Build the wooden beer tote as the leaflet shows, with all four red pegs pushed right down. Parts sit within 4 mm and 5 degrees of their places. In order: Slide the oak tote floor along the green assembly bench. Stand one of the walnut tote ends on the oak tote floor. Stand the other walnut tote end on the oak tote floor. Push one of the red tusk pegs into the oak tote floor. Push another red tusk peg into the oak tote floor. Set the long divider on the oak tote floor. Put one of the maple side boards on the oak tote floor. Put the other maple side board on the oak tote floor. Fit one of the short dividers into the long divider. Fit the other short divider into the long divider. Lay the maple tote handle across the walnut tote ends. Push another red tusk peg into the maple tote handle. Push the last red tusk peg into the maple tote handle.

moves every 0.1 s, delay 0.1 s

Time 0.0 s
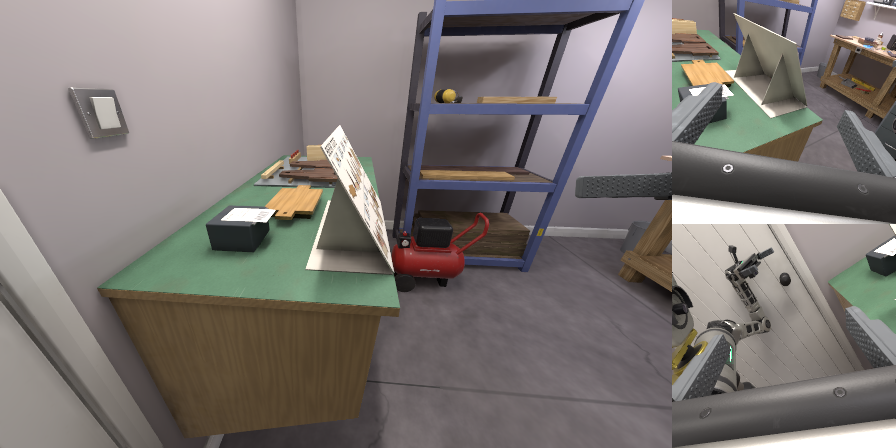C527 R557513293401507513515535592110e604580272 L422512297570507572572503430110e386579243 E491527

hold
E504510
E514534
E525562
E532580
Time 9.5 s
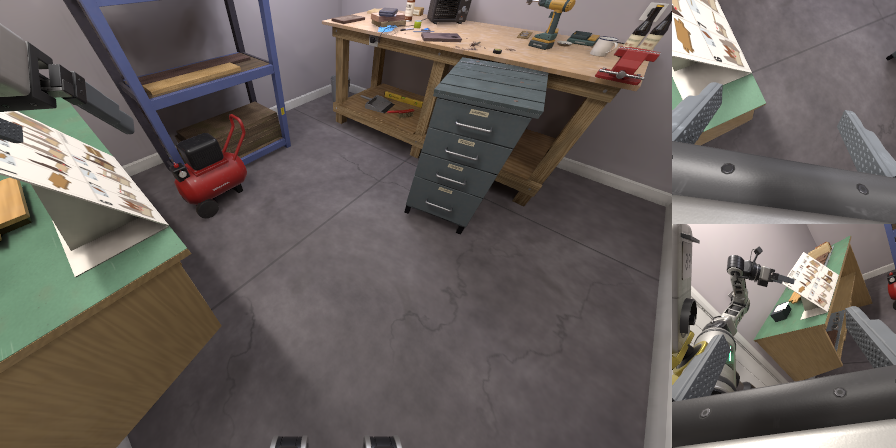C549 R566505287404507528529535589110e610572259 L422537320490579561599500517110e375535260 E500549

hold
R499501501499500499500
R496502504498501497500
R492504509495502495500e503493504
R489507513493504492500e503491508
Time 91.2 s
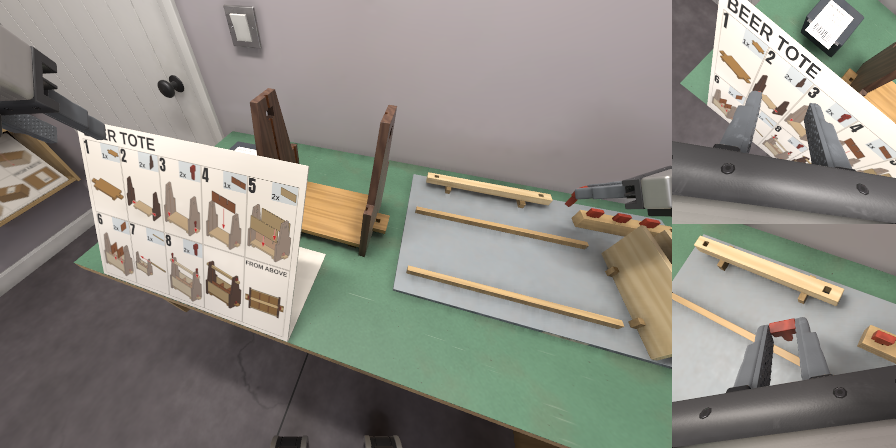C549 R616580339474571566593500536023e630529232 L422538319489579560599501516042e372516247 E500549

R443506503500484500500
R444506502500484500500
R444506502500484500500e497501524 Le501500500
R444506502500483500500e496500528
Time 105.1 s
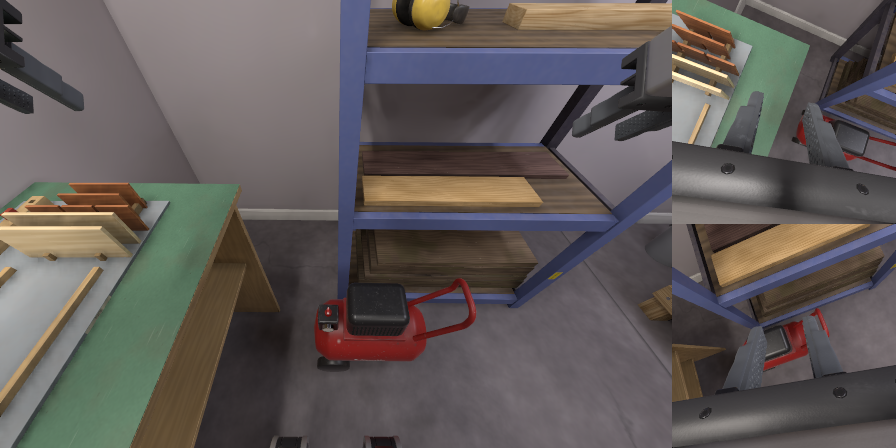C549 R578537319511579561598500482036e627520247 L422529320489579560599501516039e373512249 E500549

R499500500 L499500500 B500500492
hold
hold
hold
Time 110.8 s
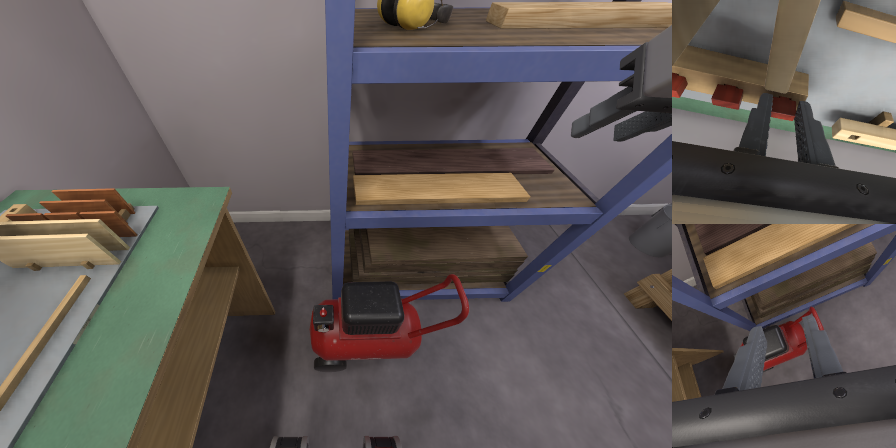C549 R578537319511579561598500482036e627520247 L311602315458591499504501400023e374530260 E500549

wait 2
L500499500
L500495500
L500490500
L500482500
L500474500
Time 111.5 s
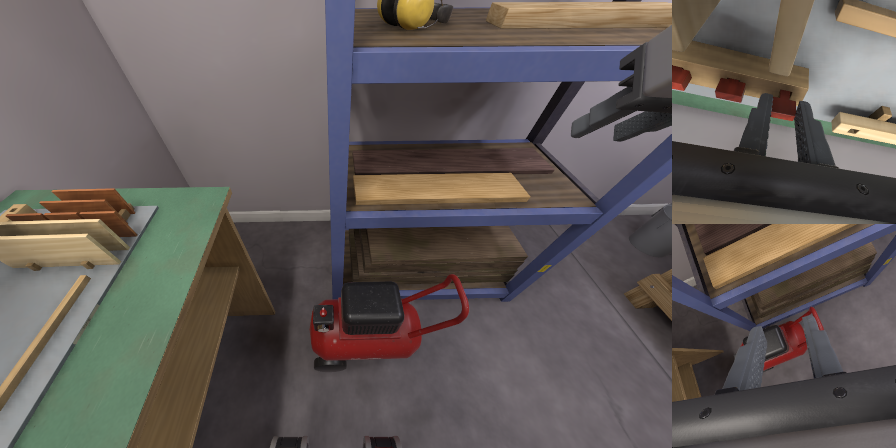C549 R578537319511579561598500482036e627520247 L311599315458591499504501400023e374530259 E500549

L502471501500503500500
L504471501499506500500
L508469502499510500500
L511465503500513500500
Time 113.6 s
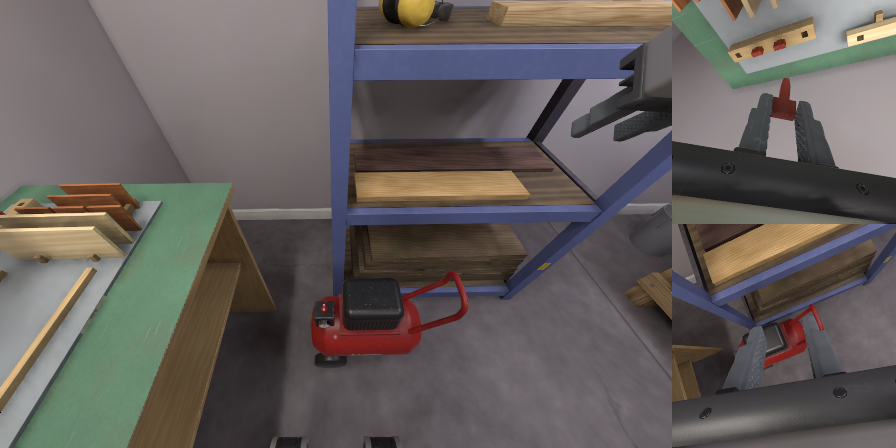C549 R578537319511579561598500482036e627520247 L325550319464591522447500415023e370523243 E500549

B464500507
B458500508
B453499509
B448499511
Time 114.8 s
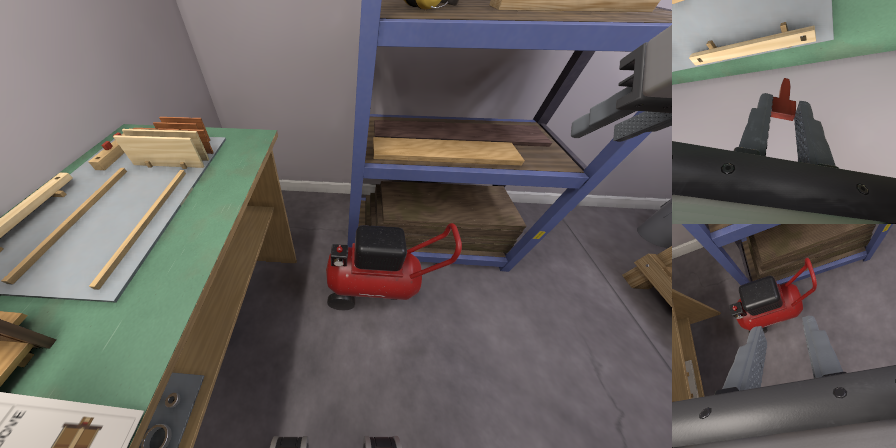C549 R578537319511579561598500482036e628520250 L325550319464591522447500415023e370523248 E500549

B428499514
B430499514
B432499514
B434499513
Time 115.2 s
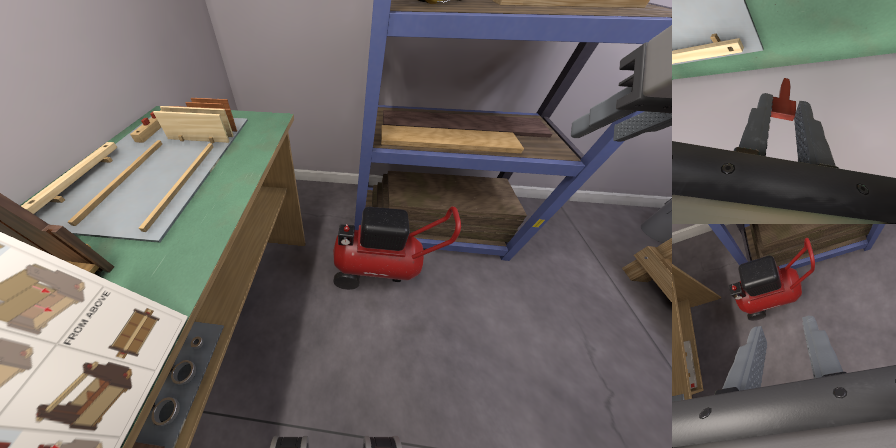C549 R578537319511579561598500482036e628520250 L325550319464591523447500415023e370523248 E500549

B436499512
B440500512
B444500511
B449499510
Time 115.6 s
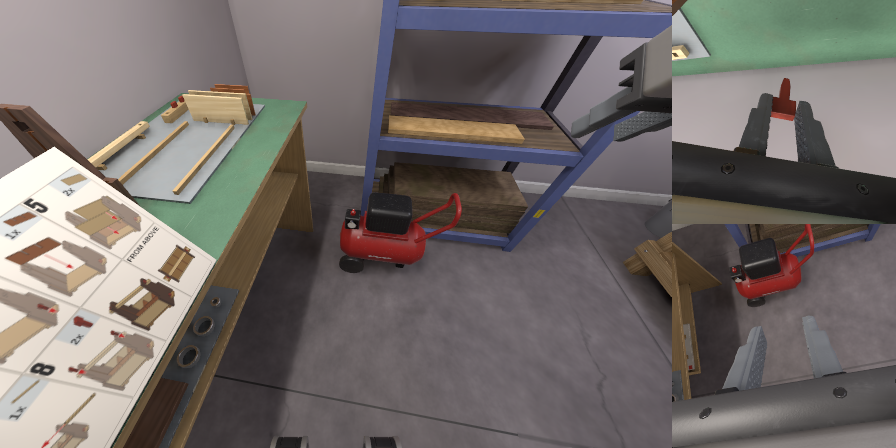C549 R578537319511579561598500482036e627520247 L325550319464591523447500415023e370523244 E500549

B454499509
B459500508
B465500507
B472500506
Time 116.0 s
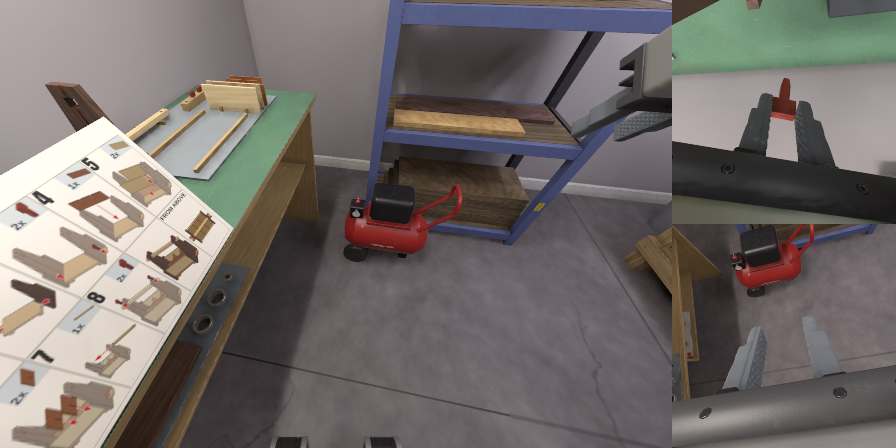C549 R578537319511579561598500482036e628520247 L325550319464591523447500415023e370523244 E500549

B478500505
B484500503
B491500501
hold
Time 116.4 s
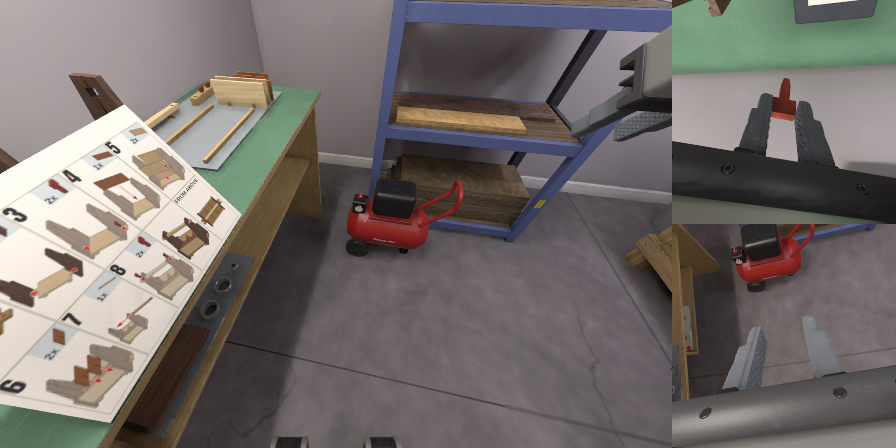C549 R578537319511579561598500482036e627520248 L325550319464591523447500415023e370523244 E500549

hold
hold
hold
hold
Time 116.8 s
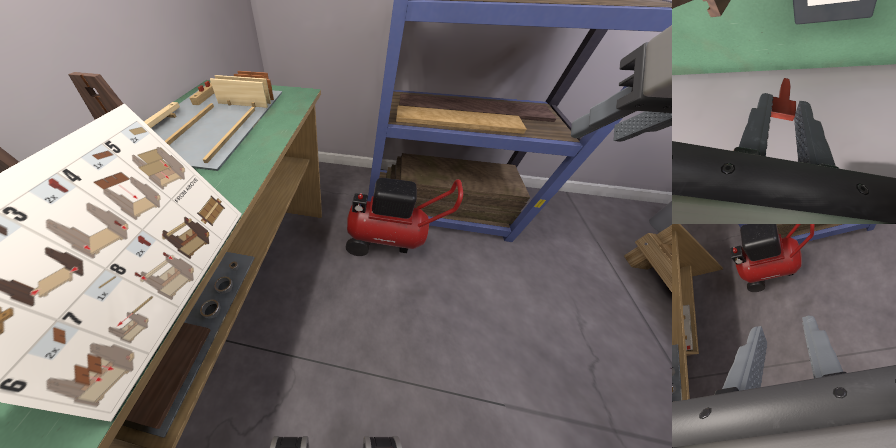C549 R578537319511579561598500482036e627520247 L325550319464591522447500415023e370523244 E500549

hold
L500500500500498499500
L501500499501496499500
L502500498501492498500
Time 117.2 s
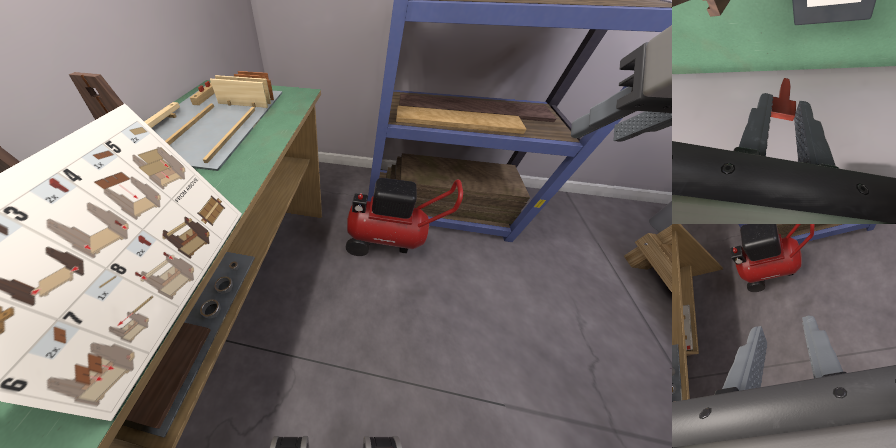C549 R578537319511579561598500482036e627520247 L325550319464591522449501414023e370523244 E500549

L502500496502488496500
L503500496503485495500
L504500496502483495500
L504500496502483495500
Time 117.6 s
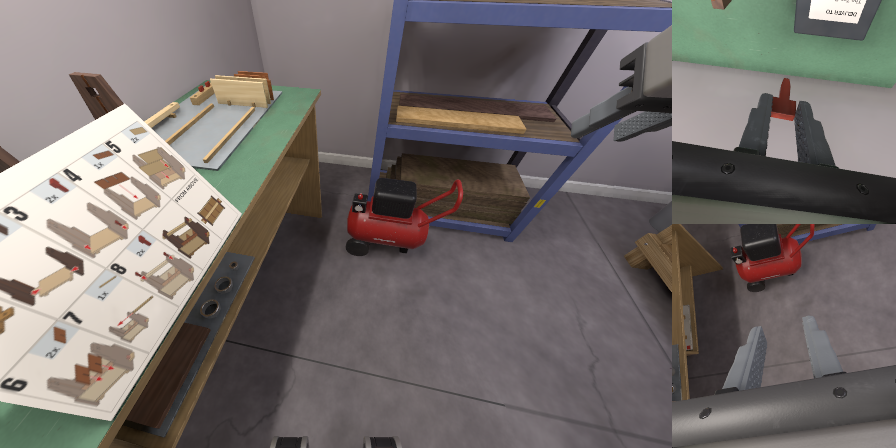C549 R578537319511579561598500482036e627520247 L326550317466592518467506406023e370523244 E500549

L504500495503483495500
L504500495503483495500
L504501495503482494500
L504500496503482494500
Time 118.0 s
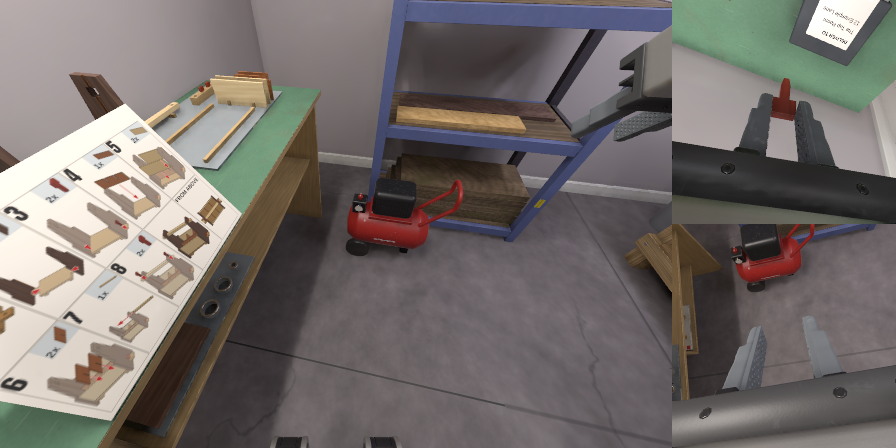C549 R578537319511579561598500482036e627520247 L328550315469594513493512401023e371522245 E500549

L504500496502483495500
L505500496502483495500
L505500495503482495500
L504500495503482495500
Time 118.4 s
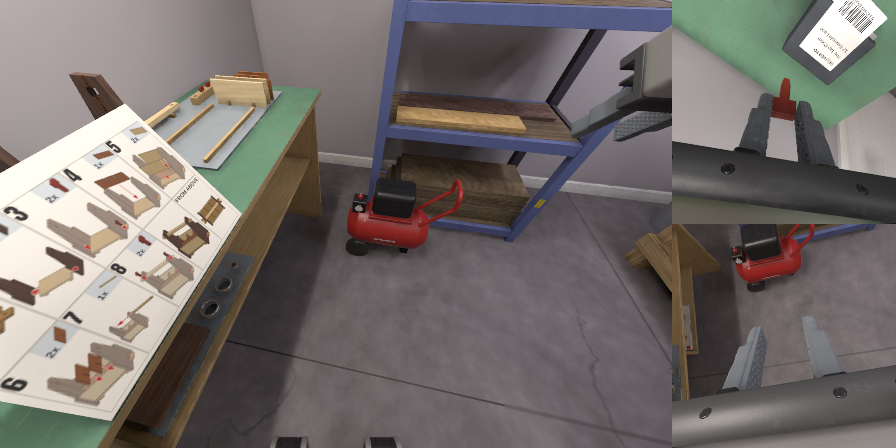C549 R578537319511579561598500482036e627520247 L330550314474596509521515403023e371522246 E500549

L504500496503483494500
L504500497503483494500
L504500496502483495500
L504500495502482495500
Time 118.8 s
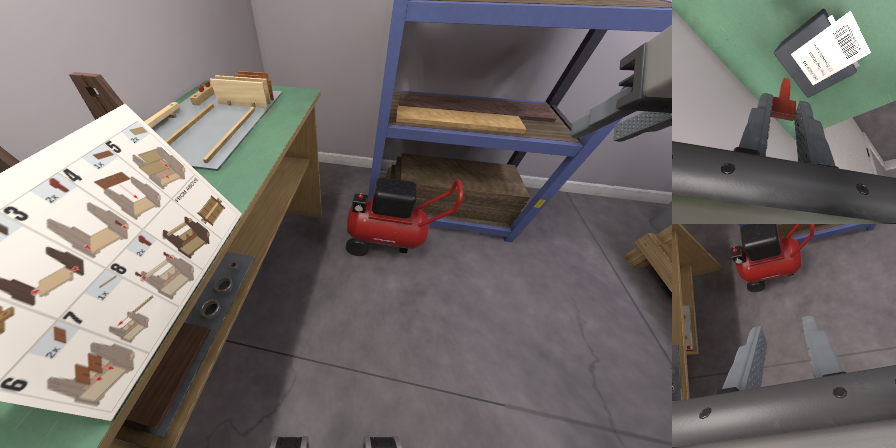C549 R578537319511579561598500482036e627520247 L332550312480598507547516413023e371522246 E500549

L504500496503482495500
L505500496503483494500
L505500496503483494500
L504500496503482495500
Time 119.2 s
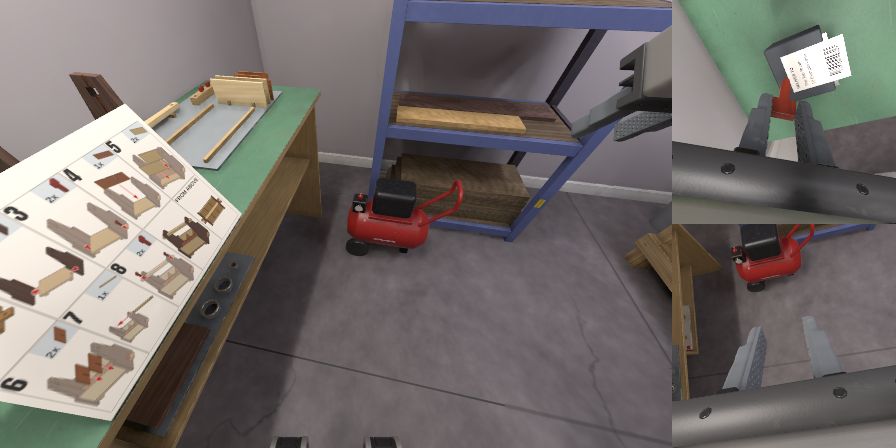C549 R578537319511579561598500482036e627520247 L334550310487599507572514432023e371522246 E500549

L504500496503482495500
L504500497503483495500
L505500497503483495500
L505500497503483494500
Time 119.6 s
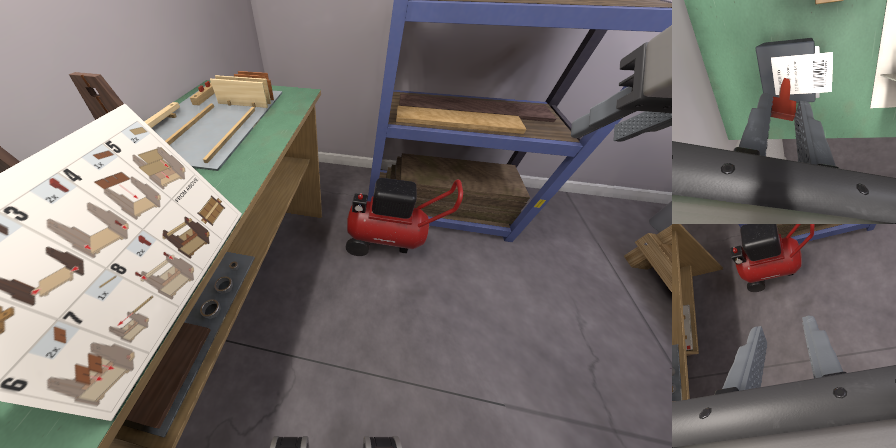C549 R578537319511579561598500482036e627520247 L336550308492599508587511452023e370523245 E500549

L504500496503483494500
L504500497502482494500
L504500497502482495500
L504502498502483495500
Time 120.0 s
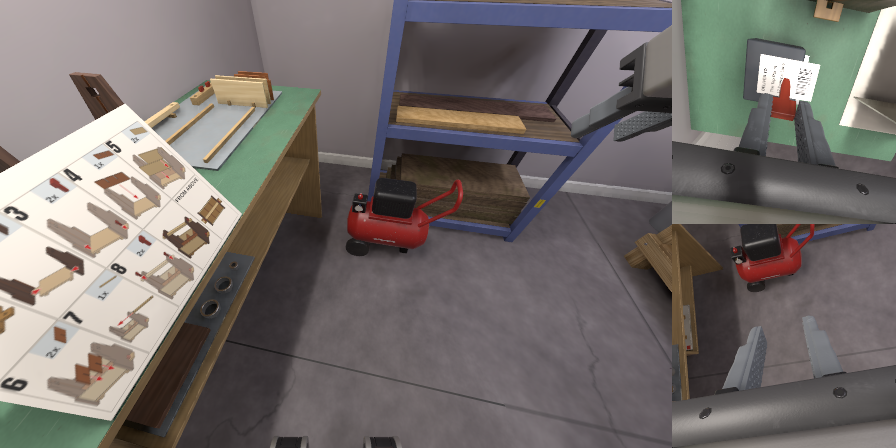C549 R578537319511579561598500482036e627520247 L337550307498599511597504478023e370524243 E500549

L504504499502483495500
L504505502501482495500
L505506503500482495500
L505508504499482495500
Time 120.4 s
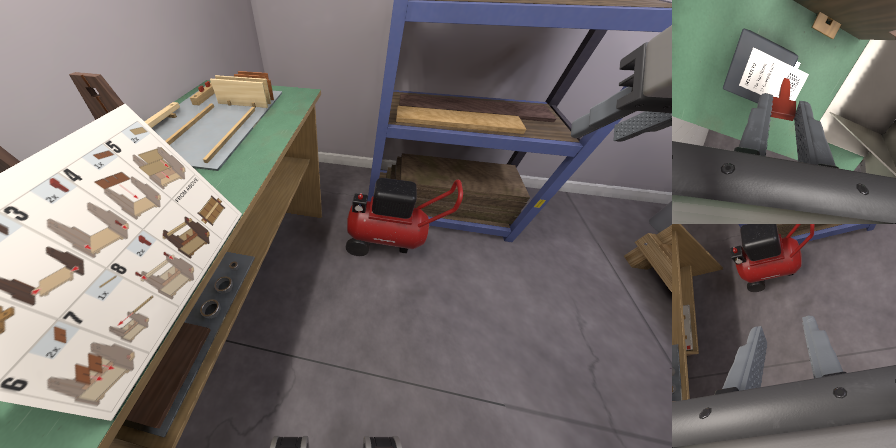C549 R578537319511579561598500482036e627520247 L340552307503599513600496508023e370525241 E500549

L505509504499483495500
L504508504500483495500
L504508504500482495500
L504509504499482494500
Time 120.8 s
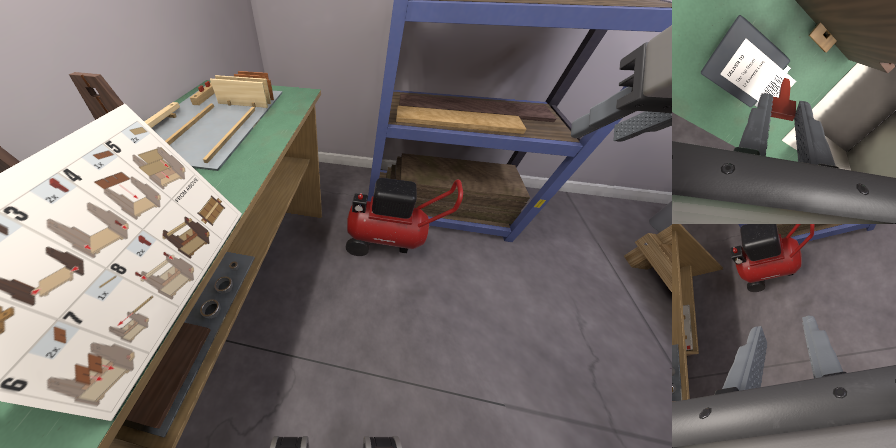C549 R578537319511579561598500482036e627520247 L342556309507599513593488535023e370525242 E500549

L505509504499482494500
L505508504499482495500
L505508504500482495500
L504508504500483495500
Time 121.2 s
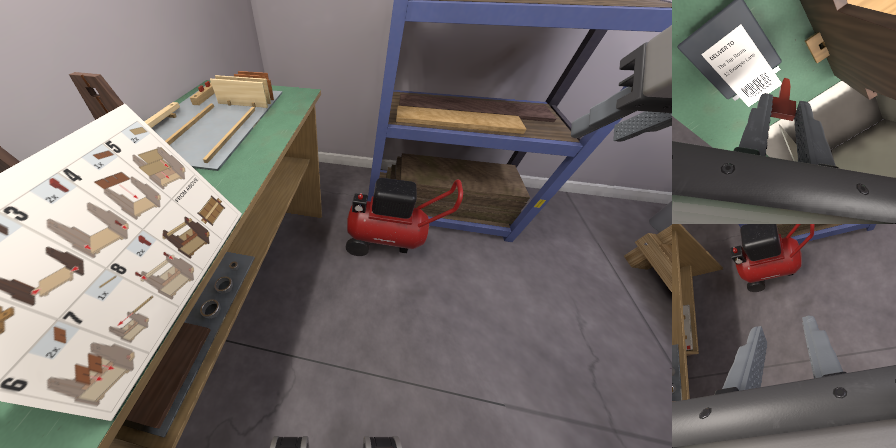C549 R578537319511579561598500482036e627520247 L344560311512598515579482559023e370526242 E500549

L504508504499483495500
L504509504499482495500
L505509505500482495500
L504508504500482495500
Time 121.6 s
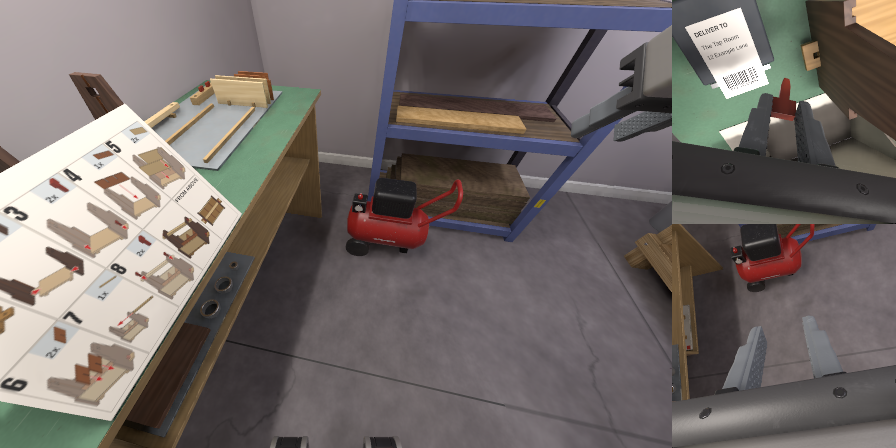C549 R578537319511579561598500482036e627520247 L346563313515597517559477578023e370527241 E500549

L504508504499482495500
L504508505499482495500
L504508505500483495500
L504509504500483495500
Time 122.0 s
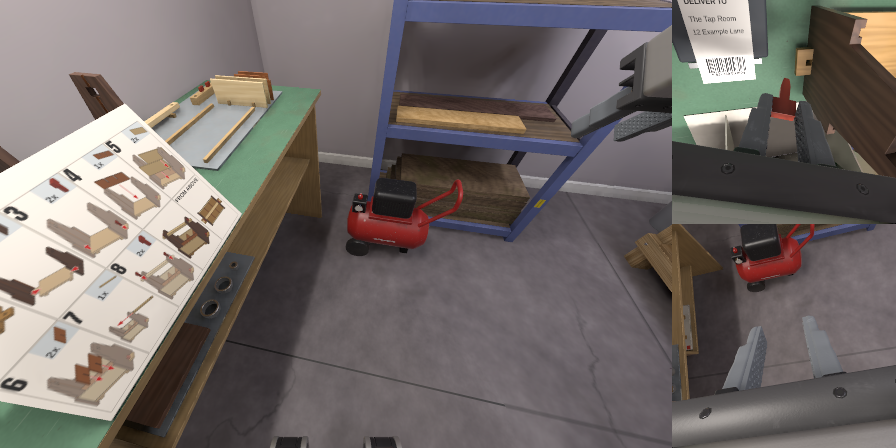C549 R578537319511579561598500482036e627520247 L347566314517596520536475590023e370527240 E500549

L504509504499482494500
L504508505499482494500
L504508505499482495500
L504508504499482495500
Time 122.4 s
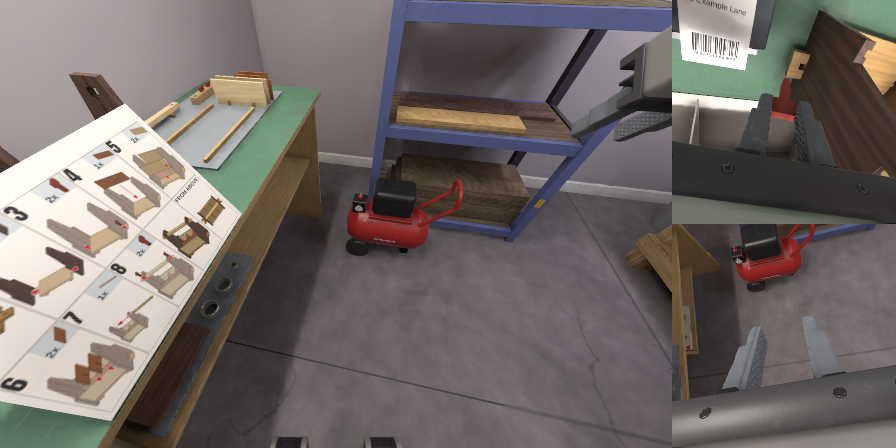C549 R578537319511579561598500482036e627520247 L349571317519595524505474596023e370528239 E500549

L504508504500482495500
L504508505500483495500
L504508505499483495500
L504509504499482495500
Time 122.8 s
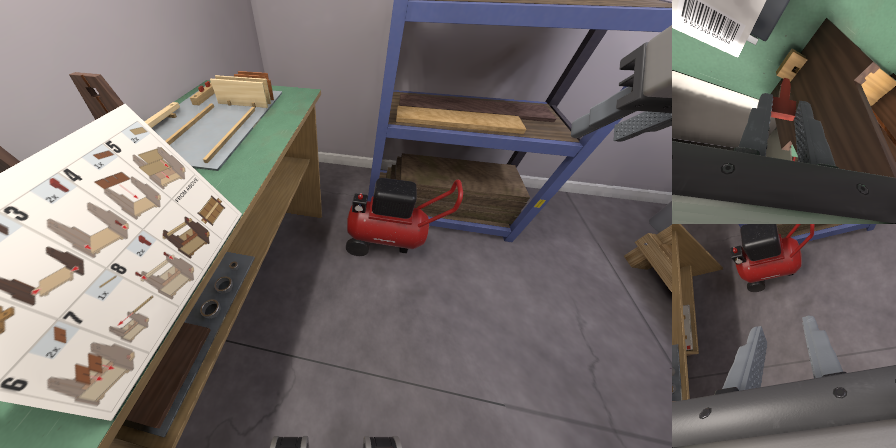C549 R578537319511579561598500482036e627520247 L351574318519594528481475595023e369528237 E500549

L504509504500482495500
L503508504500482495500
L503508505499482495500
L503508505499482495500
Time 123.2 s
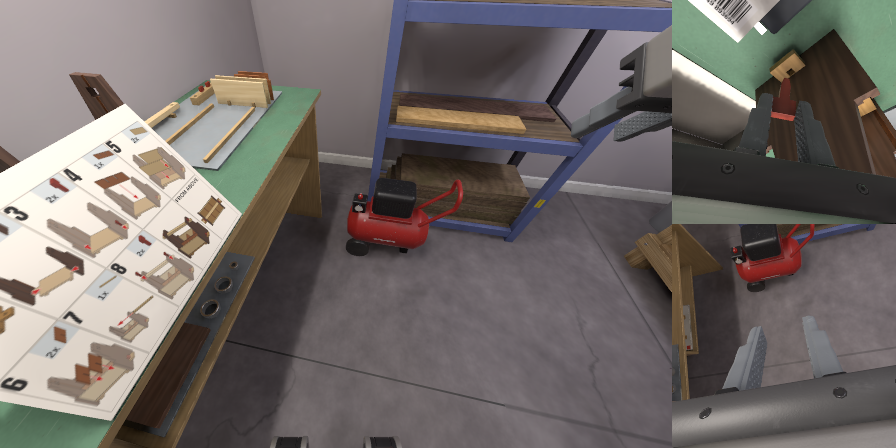C549 R578537319511579561598500482036e627520247 L352578320518593533453479586023e369529236 E500549

L504508505500483495500
L504508504500483495500
L503508504499482495500
L503509504499482495500e501503499
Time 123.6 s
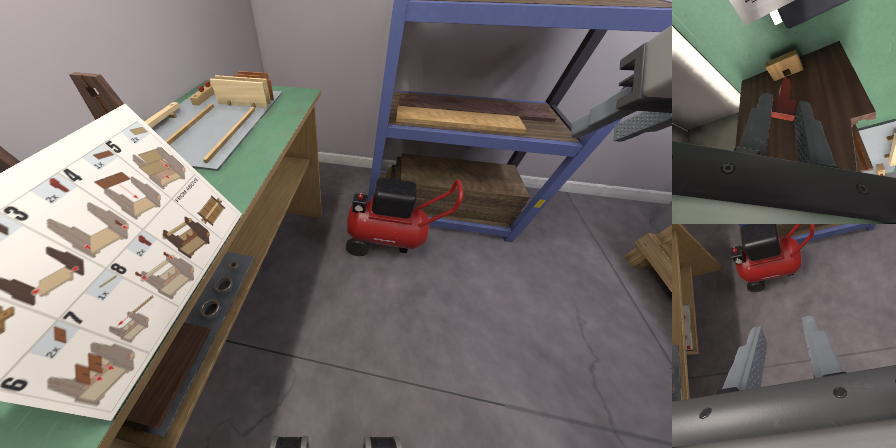C549 R578537319511579561598500482036e627520247 L354582323515592537428485568023e369529234 E500549

L503509504500482494500e501503499
L503508504500482494500e501502499
Re501500500 L503508504499482495500e500502500
L504508505499483495500
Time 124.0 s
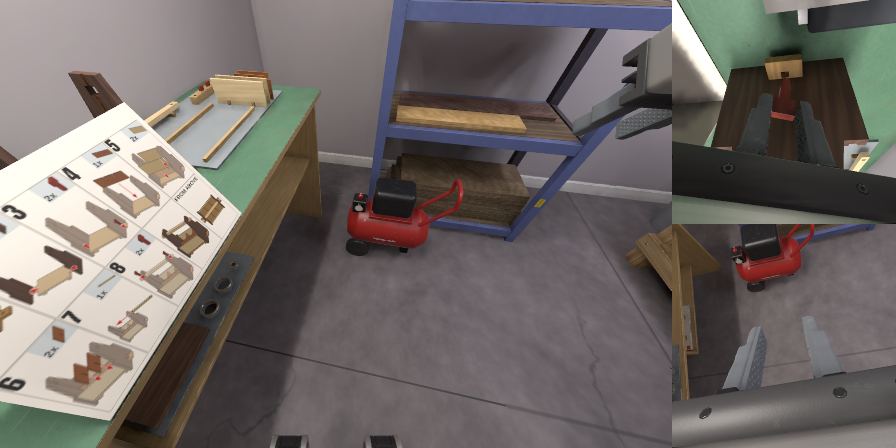C549 R578536319511579561598500482036e627520247 L355584324513591539413492548023e369529234 E500549

L503508505500483495500
L503508503499485496500
L502508504499488497500
L502510508500493498500
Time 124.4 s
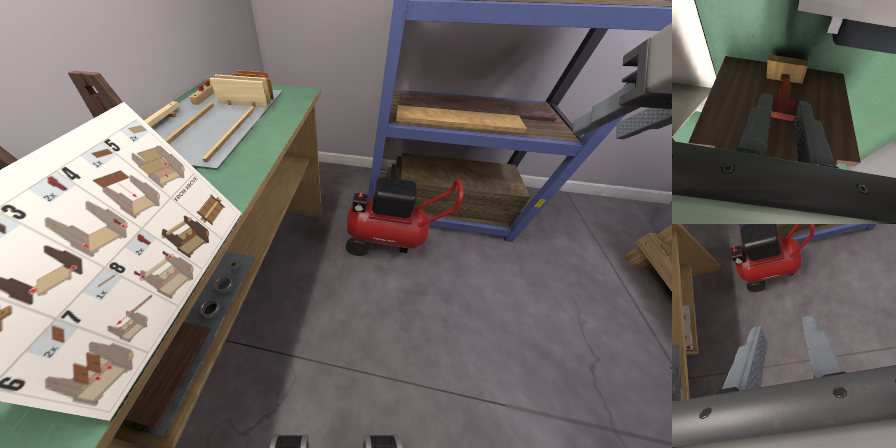C549 R578536319511579561598500482036e627520247 L357588326509591541404498526023e369530234 E500549

L502513510500496499500
L503512509
L502508507
hold
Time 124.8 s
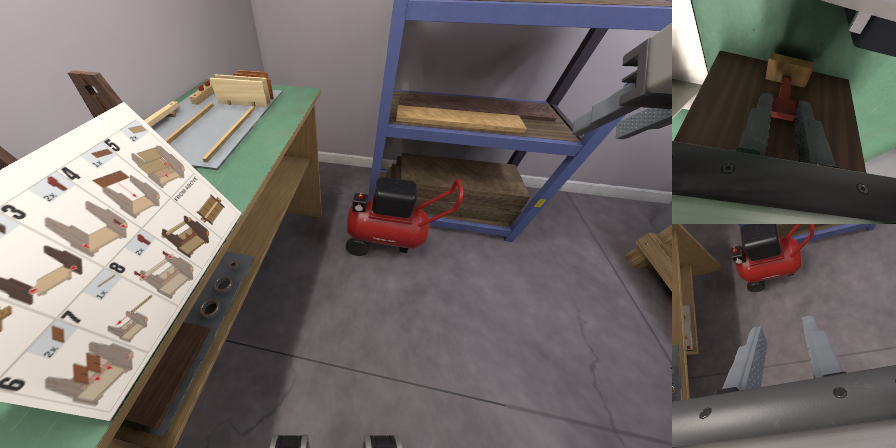C549 R578536319511579561598500482036e627520247 L358593330508591541402500521023e369530238 E500549

L500501501
hold
hold
L500502502
L500504505500500499500
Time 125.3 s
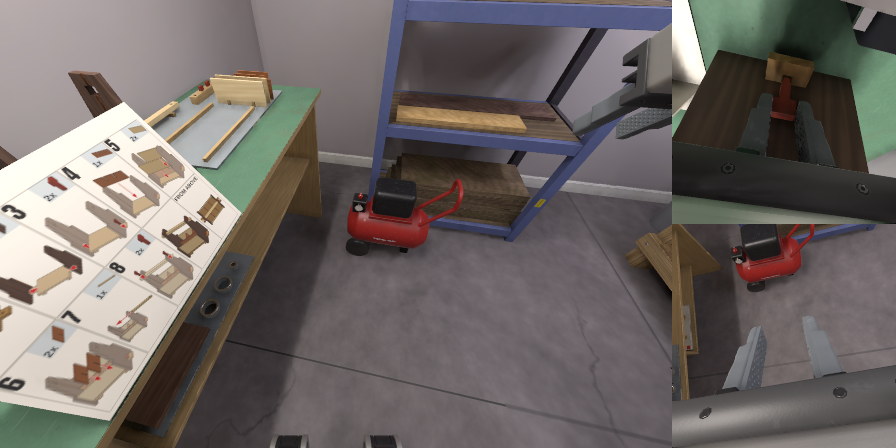C549 R578536319511579561598500482036e627520247 L358594331508591541402499521023e370530239 E500549

L500506505
L500508504
L500510502
L500511500
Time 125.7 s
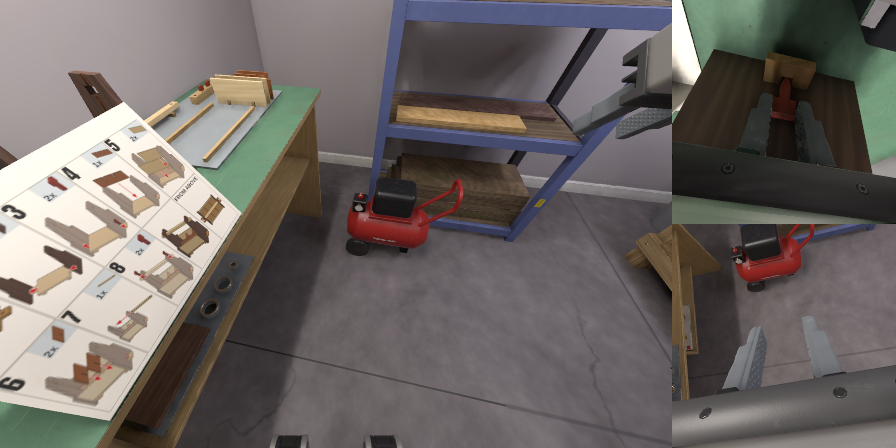C549 R578536319511579561598500482036e627520247 L358597332509591541402500521023e370530242 E500549

L500513500
L500514500
L501512500
L501508500
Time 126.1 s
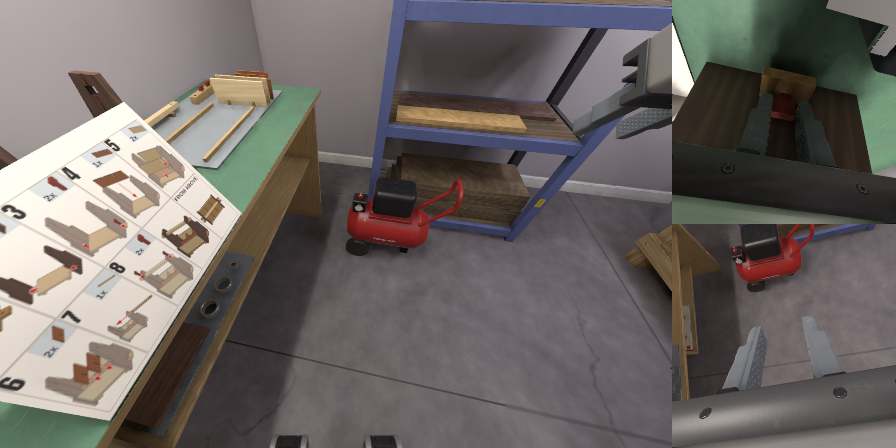C549 R578536319511579561598500482036e627520247 L358602332509591541402500521023e370530243 E500549

hold
L500503500
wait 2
L500503500499500500513
hold
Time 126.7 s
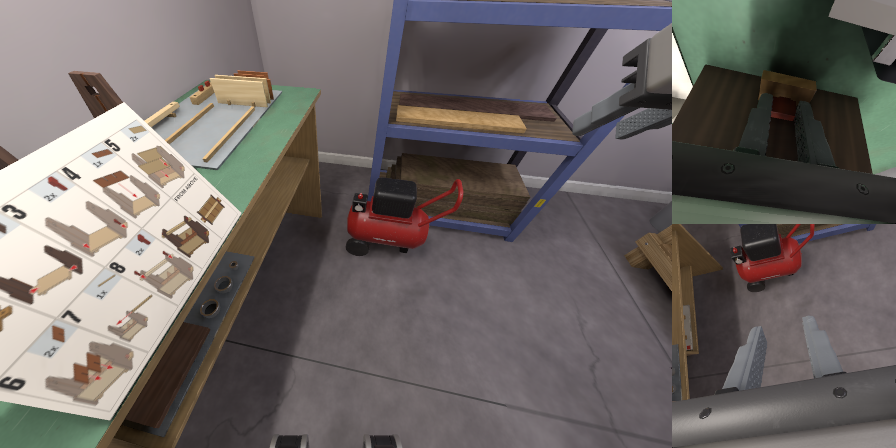C549 R578536319511579561598500482036e627520247 L358603333509590542402500521023e370531244 E500549

hold
hold
hold
hold
L499496497
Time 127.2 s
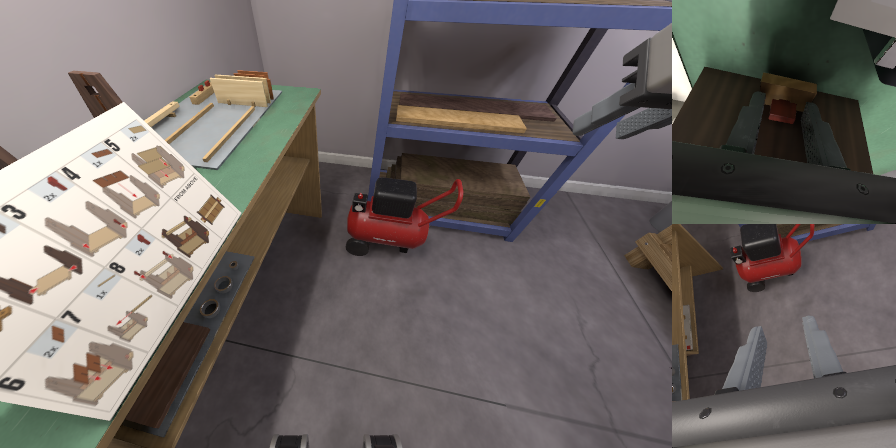C549 R578536319511579561598500482036e627520247 L358604332509591541402500521036e370531244 E500549

L498489492
L498482488
L498477488501502501500
L498475490500506504500
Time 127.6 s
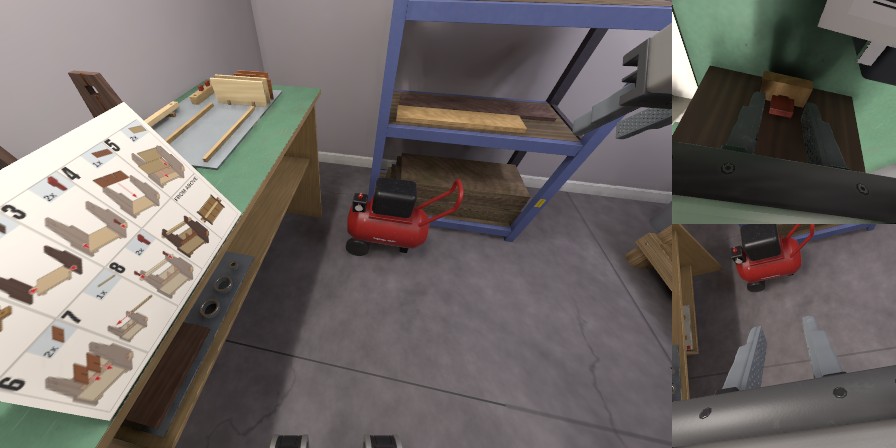C549 R578536319511579561598500482036e627520247 L357598329509591541402500521036e369530237 E500549

L499474493500509506500
L500471496500512507500
L500467497500514509500
L500464497500515509500
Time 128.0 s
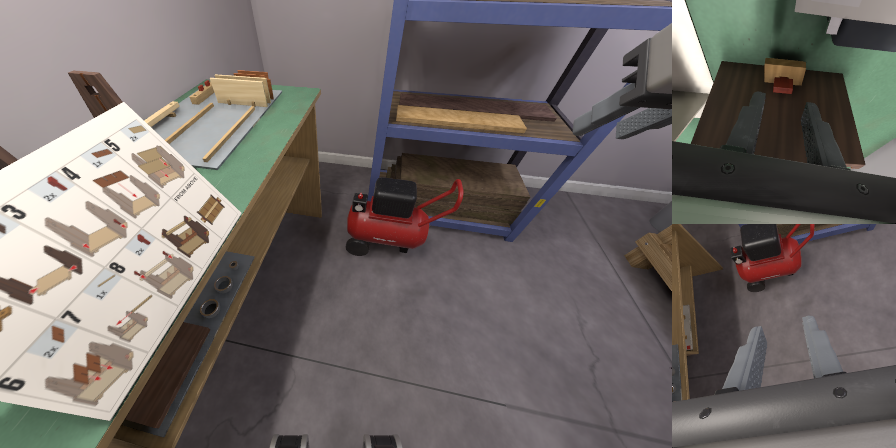C549 R578536319511579561598500482036e627520247 L357586326506591540407491536036e369529233 E500549

L501464497500516509500
L501464497500516510500
L500464496500515510500
L500464496500515510500
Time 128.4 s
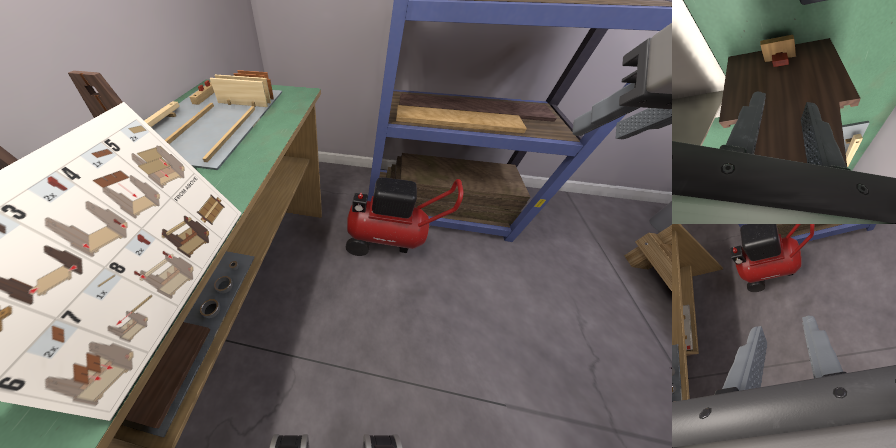C549 R578536319511579561598500482036e627520247 L357569324502592540421477557036e369529232 E500549

L500464497500515510500
L500464498500516510500
L500464497500516510500
L501464497500515509500
